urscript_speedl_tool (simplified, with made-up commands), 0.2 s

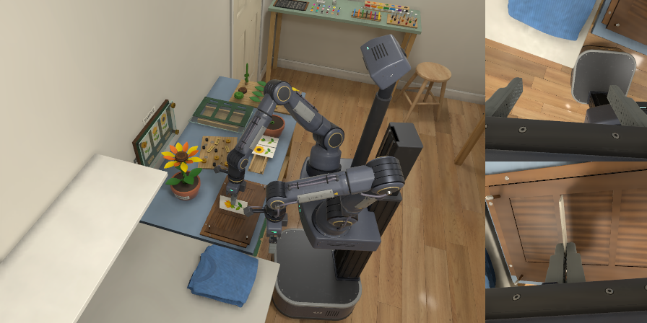R -10 1251 961, -6 98 -19, 29 20 94, 2. L 125 1081 686, 0 100 0, 4 0 100, 110. Base. Camera 1335, 2 72 69, 100 -2 0

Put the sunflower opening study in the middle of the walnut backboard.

right: speedl(in_tool([-0.002, 0.003, 0.030, 0.00, 0.00, 0.00]), a=5)
right: rq_move(246)
left: speedl(in_tool([0.000, 0.000, 0.000, 0.00, 0.00, 0.00]), a=5)
left: rq_move(0)
set_base([0.000, 0.000, 0.00])
